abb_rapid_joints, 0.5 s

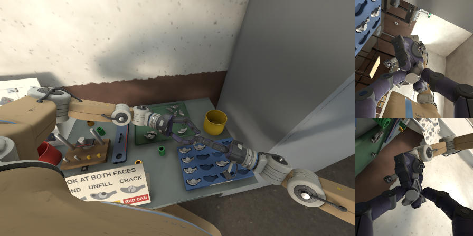R joints 64 30 -104 98 15 22 22, 353 69 973, 2 100 3, -62 -2 78, 23, tips 0 -20 146, 0 20 147. L joints 63 54 -97 101 6 43 -96, 360 87 973, -1 -100 1, 43 0 90, 18, tips 0 17 146, 0 -17 146. Torso joints 479. Base. Head 25 47. Camera 96 34 1348, 62 28 -73, 42 -91 0
T_ROB_R: MoveAbsJ [63.9,29.8,-103.5,98.4,14.9,21.8,22.4], vmax, fine, tool0;
T_ROB_R: g_MoveTo 23.3;
T_ROB_R: Set_thumb [0.0,-20.2,146.2];
T_ROB_R: Set_index [0.0,19.7,147.1];
T_ROB_L: MoveAbsJ [62.6,53.8,-97.4,101.2,6.2,43.2,-95.6], vmax, fine, tool0;
T_ROB_L: g_MoveTo 17.8;
T_ROB_L: Set_thumb [0.0,17.4,145.6];
T_ROB_L: Set_index [0.0,-17.0,145.8];
Set_torso [478.9];
Set_base [0.0,0.0,0.0];
Set_head [24.7,47.0];

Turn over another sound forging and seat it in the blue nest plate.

T_ROB_R: MoveAbsJ [63.8,29.5,-103.4,98.2,14.8,21.6,22.4], vmax, fine, tool0;
T_ROB_R: g_MoveTo 2.1;
T_ROB_R: Set_thumb [0.0,-11.9,143.8];
T_ROB_R: Set_index [0.0,6.8,143.1];
T_ROB_L: g_MoveTo 2.7;
T_ROB_L: Set_thumb [0.0,7.5,141.5];
T_ROB_L: Set_index [0.0,-2.9,140.1];
Set_base [0.1,-0.1,0.0];
Set_head [24.5,46.9];
